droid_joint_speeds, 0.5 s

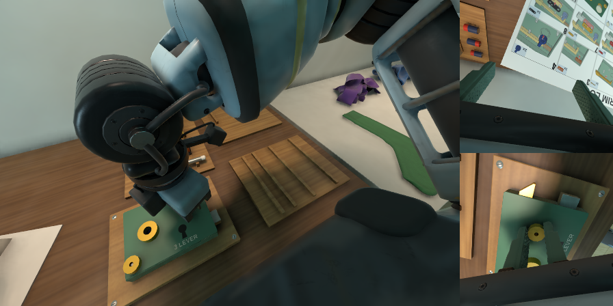R joints 159 15 -104 118 -64 72 158, 372 -14 58, 1 0 -100, -89 -46 -1, 22. L joints 170 60 -74 114 -67 115 -120, 397 300 317, 41 0 -91, 0 100 0, 110. Torso joints 259. Base. Head -27 48. Camera 229 -36 338, 60 -31 -74, -45 -89 0

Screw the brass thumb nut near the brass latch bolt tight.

[-0.04, 0.01, 0.03, 0.00, -0.03, 0.03, -0.21, 0.67, 0.00, 0.00, 0.00, 0.00, 0.00, 0.00, 0.00, 0.00, 0.000, 0.000, 0.000, 0.000, 0.00, 0.00]
